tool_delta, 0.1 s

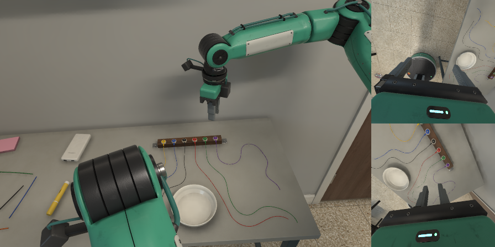R 59 505 612, 0 100 0, 41 0 91, 26. L -82 427 153, 0 100 0, -4 0 100, 110. Camera 722, -4 66 75, 100 6 0

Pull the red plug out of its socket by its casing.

R512504516500501519500 L500500500500500500500
